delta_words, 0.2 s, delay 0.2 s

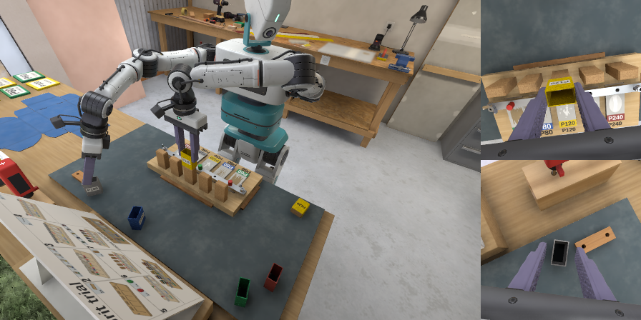R -456 569 535, -34 93 -15, -41 0 91, 49. L -132 498 587, 0 100 1, -85 0 53, 45. Base. Camera 1512, 5 65 76, 100 -8 0

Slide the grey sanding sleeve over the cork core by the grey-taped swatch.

R left 1 down 28 near 1 tipaway 0 L down 9 away 1 close 4 B500500500
